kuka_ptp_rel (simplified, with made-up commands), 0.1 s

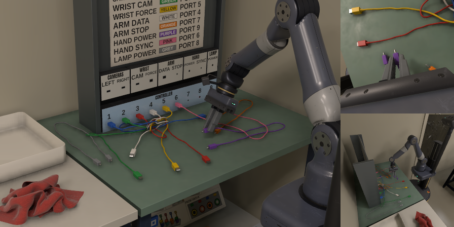R joints 10 41 88 33 58 -113, 524 23 56, 5 47 -88, 99 -12 0, 12. Torso joints 437. Base. Camera -599 1120 795, 71 -58 -40, -63 -78 2

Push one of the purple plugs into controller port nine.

PTP_REL {A1 1.95, A2 0.34, A3 -1.49, A4 0.28, A5 -0.76, A6 2.88}
GRIP(0.2)
